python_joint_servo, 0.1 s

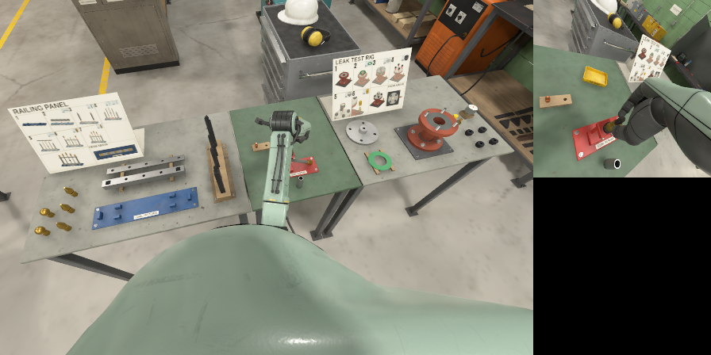R joints 21 22 93 -15 -82 25, 655 -261 1059, 1 1 -100, 67 -74 0, 9, tips 20 36 149, 21 76 151, 8 52 89, -13 48 80. Torso joints 826. Base. Camera 96 -17 1791, 50 -13 -86, -24 -97 0
arm.servo_j([0.370, 0.382, 1.630, -0.267, -1.424, 0.431])
arm.gripper.move(0.009)
arm.move_thumb(0.020, 0.036, 0.149)
arm.move_index(0.021, 0.076, 0.151)
arm.move_middle(0.008, 0.052, 0.089)
arm.move_ring(-0.013, 0.048, 0.080)
torso.move(0.826)
base.move(0.000, 0.000, 0.000)

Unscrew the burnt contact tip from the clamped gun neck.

arm.servo_j([0.302, 0.429, 1.555, -0.460, -1.523, 0.749])
arm.move_index(0.022, 0.076, 0.150)
